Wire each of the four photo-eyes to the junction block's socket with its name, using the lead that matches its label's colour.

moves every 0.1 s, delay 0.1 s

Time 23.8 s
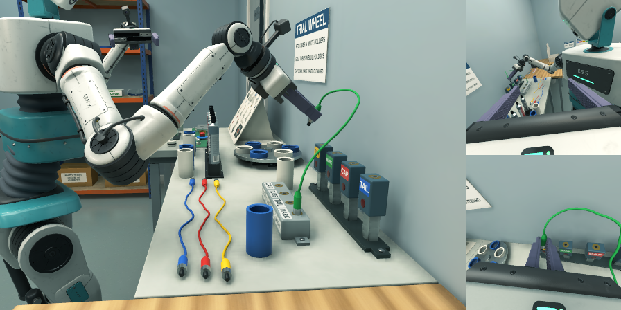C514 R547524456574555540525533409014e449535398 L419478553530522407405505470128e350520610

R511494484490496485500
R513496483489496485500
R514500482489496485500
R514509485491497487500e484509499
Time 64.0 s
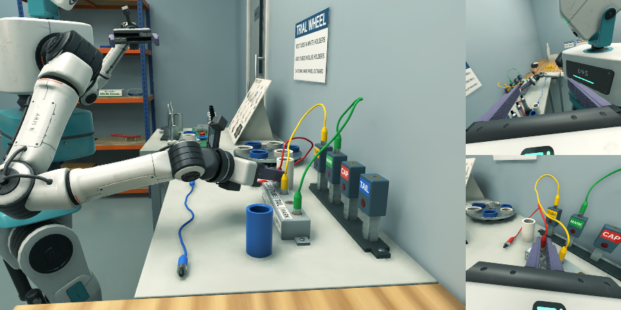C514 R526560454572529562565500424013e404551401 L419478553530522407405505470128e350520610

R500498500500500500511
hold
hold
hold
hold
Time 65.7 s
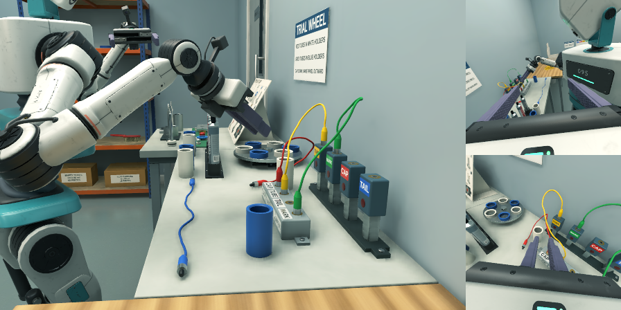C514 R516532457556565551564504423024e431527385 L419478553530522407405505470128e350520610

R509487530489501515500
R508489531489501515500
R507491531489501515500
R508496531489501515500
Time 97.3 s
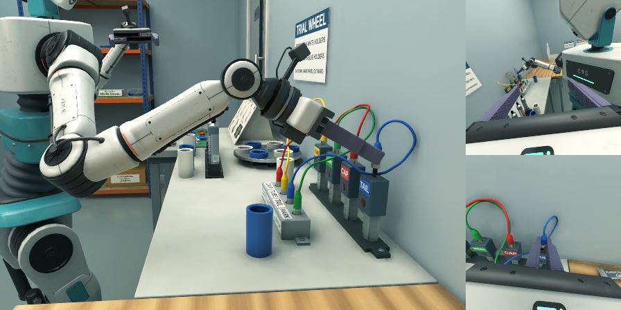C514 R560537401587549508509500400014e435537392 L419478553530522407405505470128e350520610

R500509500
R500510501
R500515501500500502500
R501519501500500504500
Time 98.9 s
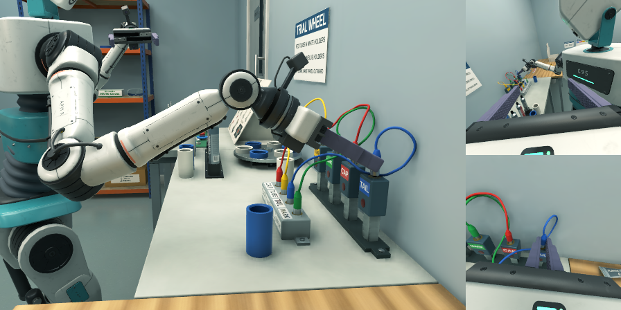C514 R560539401588548507508500400014e433539393 L419478553530522407405505470128e350520610

R501511501500499503500
R501520501500499504500
R501527501500500506500
R501532501500500508500
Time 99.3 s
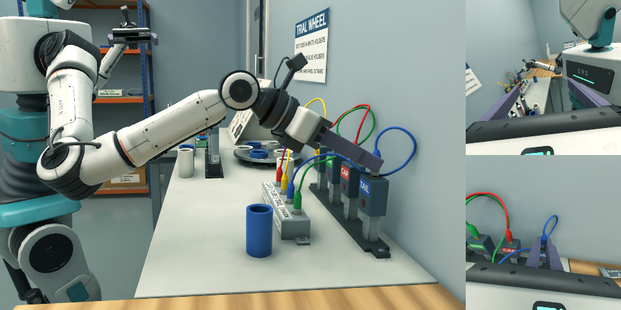C514 R560539401588547507508499400014e433539394 L418478553530521407405505470128e350520610

R501534500
hold
hold
R501532500
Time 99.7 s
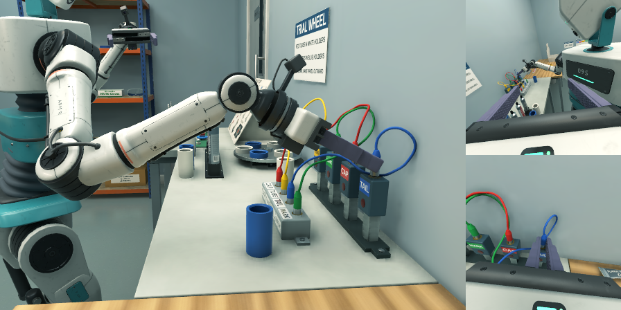C514 R560540401588546507508499400014e433540394 L418478553530521407405506470128e350520610

R501524501501500507500
R501515501501499505500
R501508501501499504500
R501504501500500503500
R501503501
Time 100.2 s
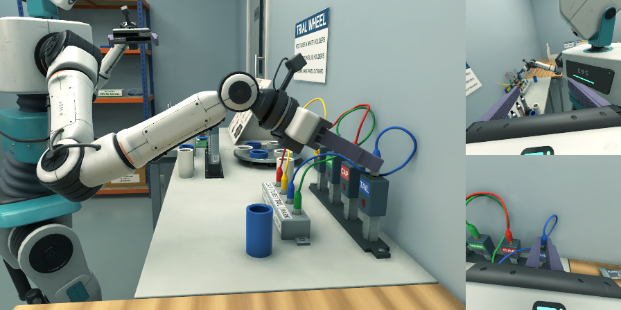C514 R560539401588547507508500400014e433540394 L419478553530522407405505470128e350520610

hold
hold
R501513501501499503500
R501522501500499505500
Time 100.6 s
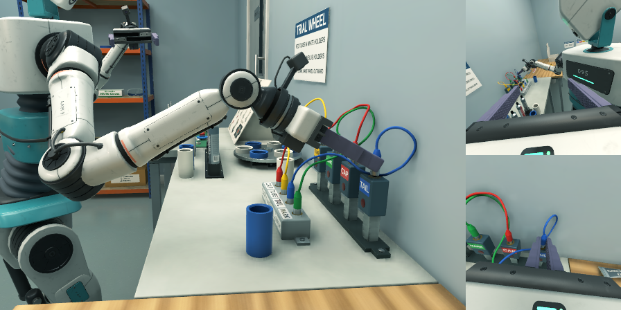C514 R560539401587548507508500400014e434539393 L419478553530522407405505470128e350520610

R501531501500500506500
R501537501500500508500
R501538500
hold
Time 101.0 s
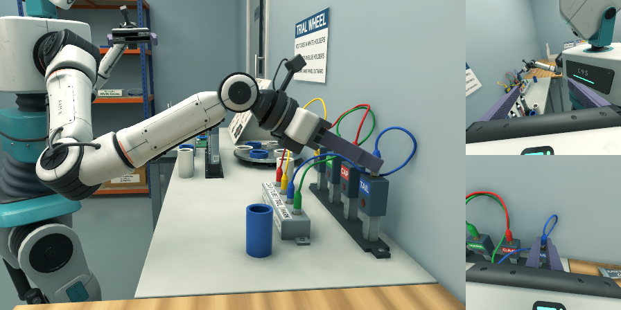C514 R560540401588546507508499400014e433540394 L418478553530521407405506470128e350520610

R501538500501500511500
R501537500
R501527500501499508500
R501517500501499506500
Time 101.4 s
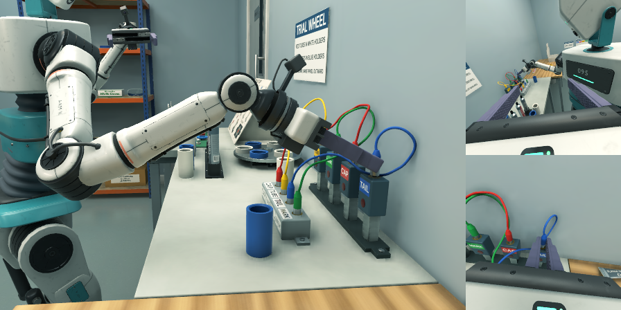C514 R560540401588546506508499400014e433540394 L418478553530521407405506470128e350520610

R501509501501500504500
R501504501501500502500
R501503501
hold
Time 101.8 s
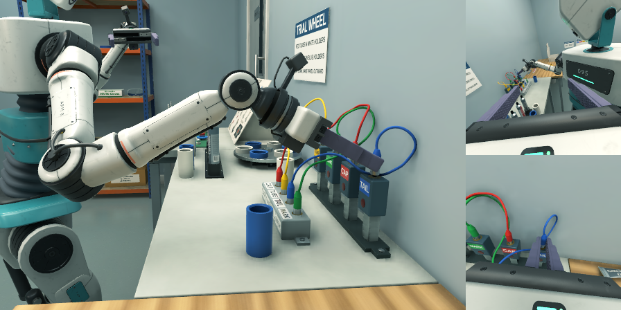C514 R560539401588547507508500400014e433540394 L419478553530522407405505470128e350520610

hold
R500499501
R500495501
R500491501
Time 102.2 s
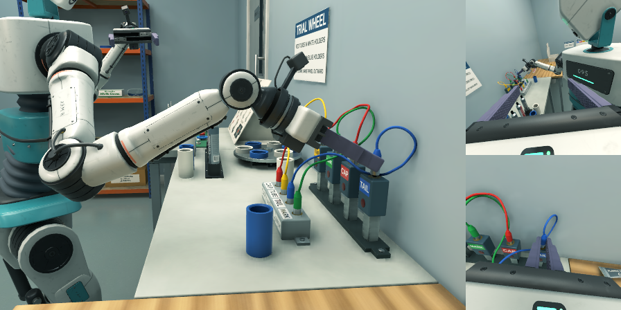C514 R560539401587548507508500400014e434539393 L419478553530522407405505470128e350520610

R500487501
R498480499
R496482495
R492477487
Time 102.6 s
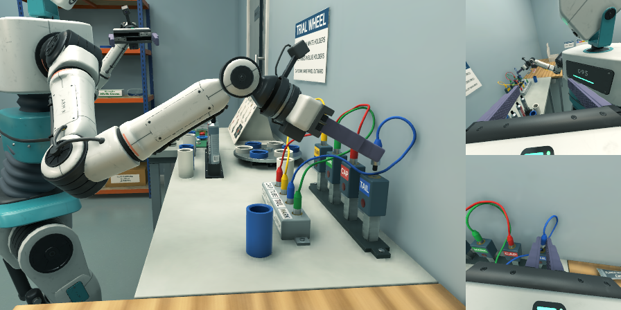C514 R560534401587548508508501400014e435538393 L419478553530522407405505470128e350520610

R486471481
R485473482
R489481485
R495491491
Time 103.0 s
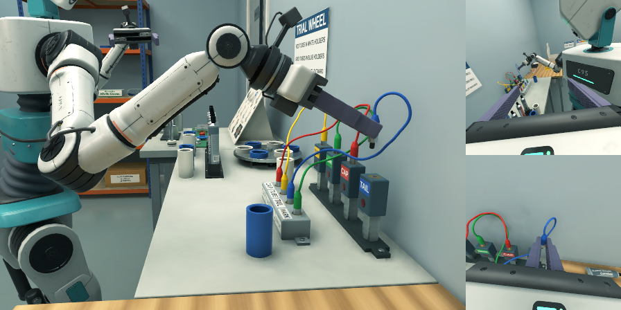C514 R555523394587548508509501400014e435534390 L419478553530522407405505470128e350520610

hold
hold
hold
R500500500
hold
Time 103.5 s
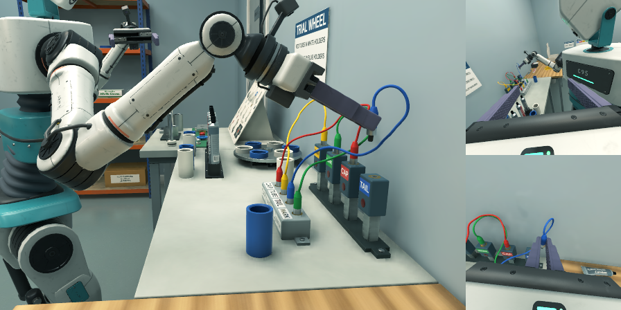C514 R554520392587548508508501400014e435534390 L419478553530522407405505470128e350520610

hold
R501501507499495500500
R503502513499490501500
R504503515500486502500
R503503515500483501500
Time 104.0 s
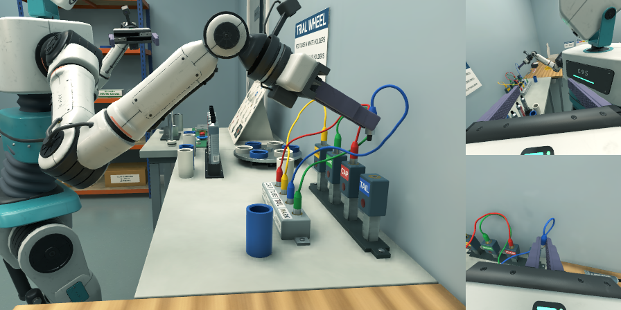C514 R554521395586549516519500402014e436533390 L419478553530522407405505470128e350520610

R503502515500482500500
R503503515500483500500
R504505514500483500500
R505508510500482500500
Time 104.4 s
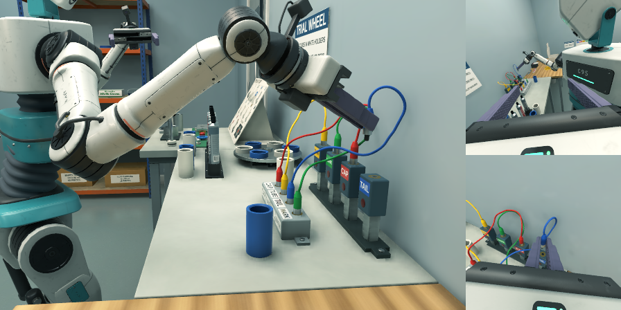C514 R556522402578550538544500410014e441529390 L419478553530522407405505470128e350520610

R507511503500483499500
R508514497500485498500
R507516494500491499500
R505517493
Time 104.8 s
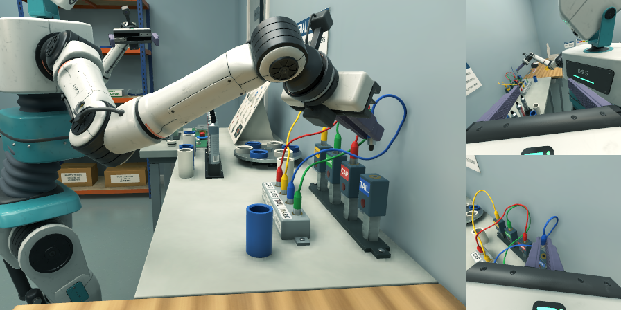C514 R559527403567548557565500424014e449524391 L419478553530522407405505470128e350520610

R503517495
R502515497
R501510499500500500500
hold
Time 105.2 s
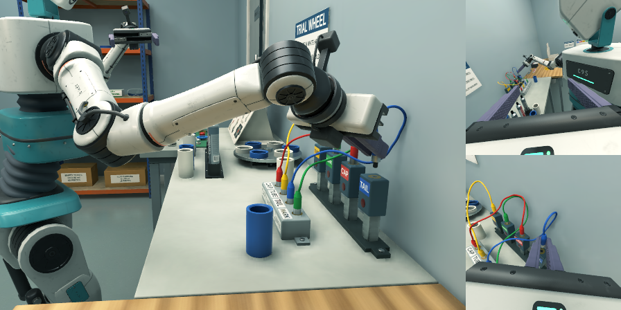C514 R560534401567548557565499424014e450524392 L419478553530522407405505470128e350520610

R500500500
hold
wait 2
R500504499500500499500
R500507499
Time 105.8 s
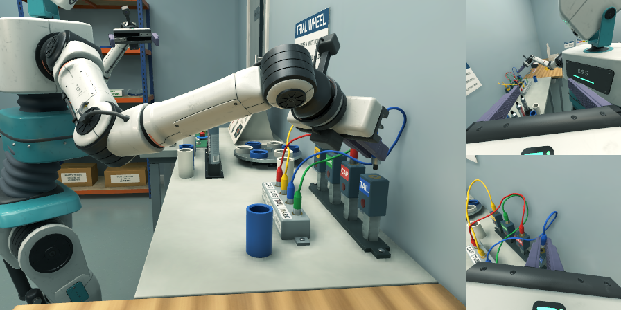C514 R560535401567548557565499424014e450525392 L419478553530522407405505470128e350520610

R500509499501500499500
R500509500
R500509500
R500510499499500501500
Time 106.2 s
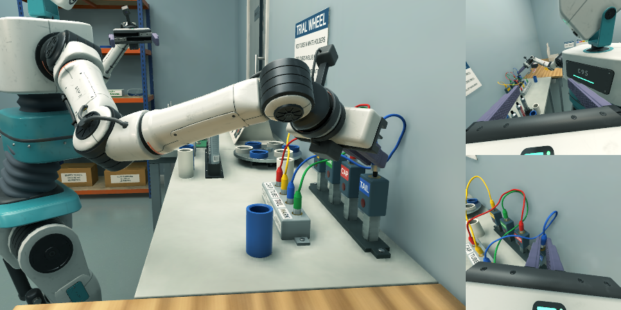C514 R560538401567547558565499424014e449527392 L419478553530522407405505470128e350520610

R500514499498500502500
R500519499498500503500
R501523499498500504500
R501526499497500505500
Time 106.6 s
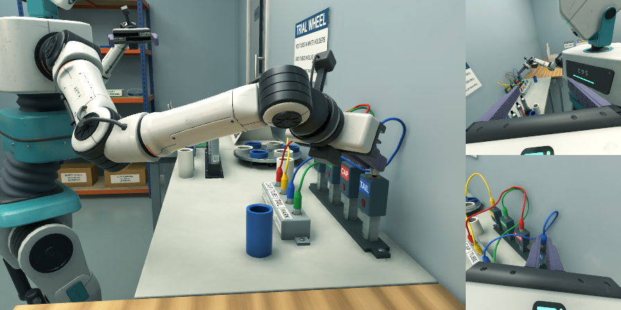C514 R560539401567546557566498425014e449527392 L419478553530522407405505470128e350520610

R500523499
R500522499
R500516499498500504500
R500509499499500503500
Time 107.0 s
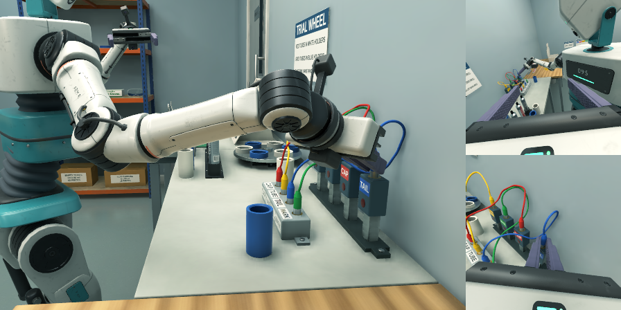C514 R560540401567547557566498425014e449527393 L418478553530522407405505470128e350520610

R500503499500500502500
R500499499500500501500
R500498500
hold
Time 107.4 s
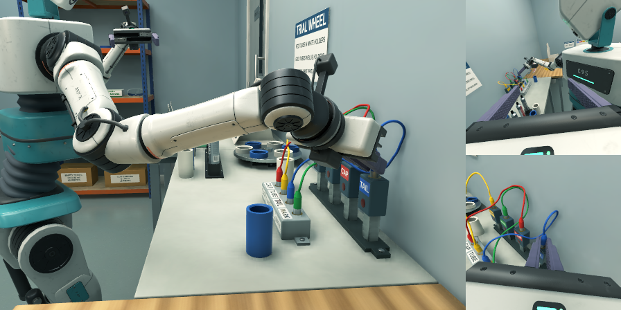C514 R560540401567547558566499425014e449527392 L419478553530522407405505470128e350520610

hold
R500498499500500499516
hold
hold
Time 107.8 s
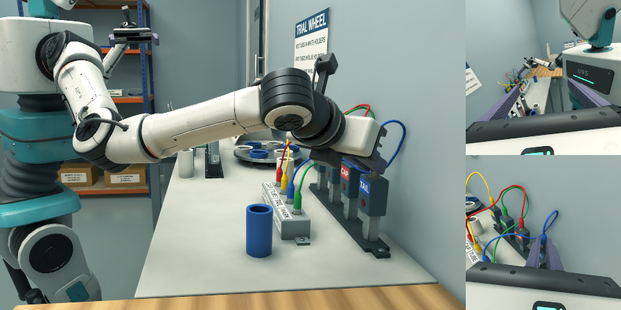C514 R560540401567547558566499425014e449527392 L419478553530522407405505470128e350520610

hold
hold
hold
R495498496
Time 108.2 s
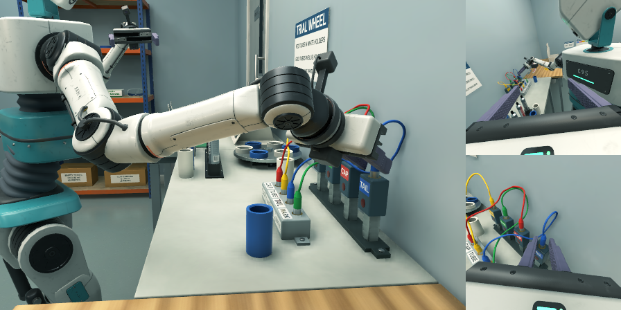C514 R560540401567547558566499425030e449527392 L419478553530522407405505470128e350520610

R487494489
R478489481499500501500
R470485475498500503500
R466482472496500505500
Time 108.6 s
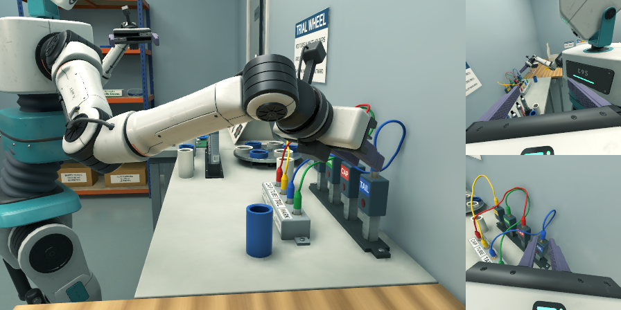C514 R553536394567548557565499424030e446527390 L419478553530522407405505470128e350520610

R465482471495500507500
R465481472494500508500
R465481471493499508500
R467479472493499508500
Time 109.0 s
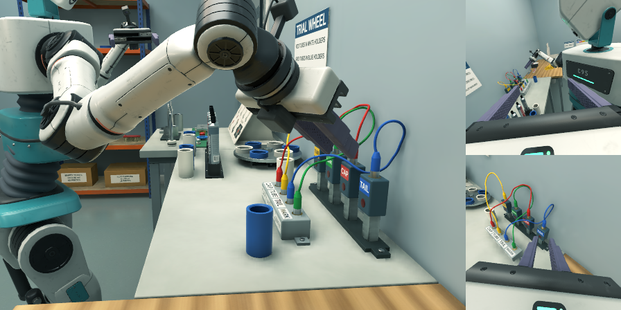C514 R535527380560561552565499424030e439518384 L419478553530522407405505470128e350520610

R469477474493500509500
R474477478494500507500
R481480485497500504500
R489487492499500502500
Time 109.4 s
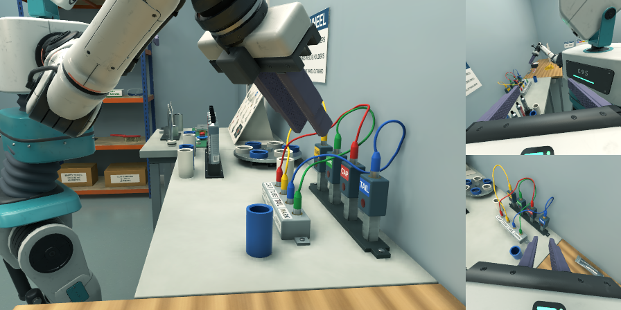C514 R524517370554570546566499424030e439509381 L419478553530522407405505470128e350520610

R496495497
R500499499
hold
hold
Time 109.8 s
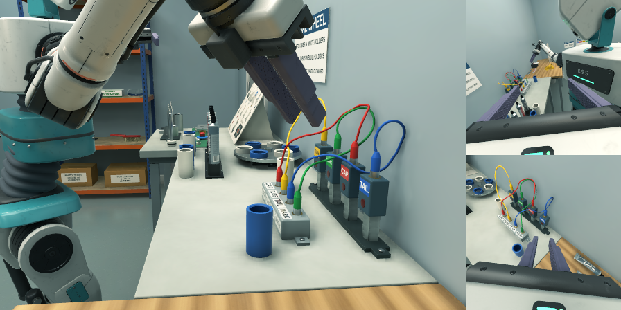C514 R523515369554570546566499424030e439507381 L419478553530522407405505470128e350520610

hold
hold
hold
hold
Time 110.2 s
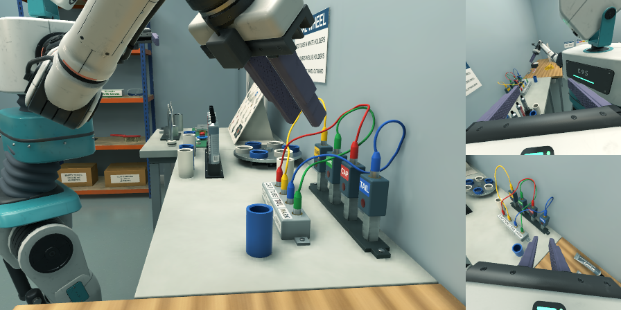C514 R523515369554570546566499424030e439507381 L419478553530522407405505470128e350520610

hold
hold
hold
hold
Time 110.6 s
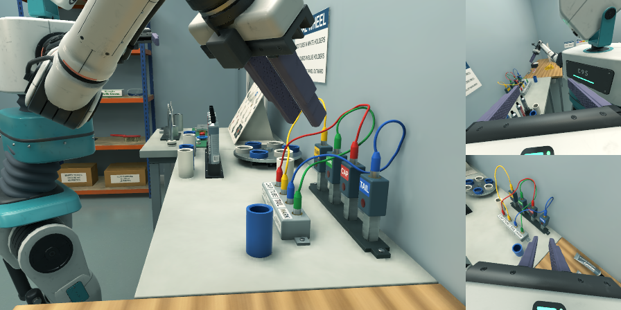C514 R523515369554570546566499424030e439507381 L419478553530522407405505470128e350520610

done
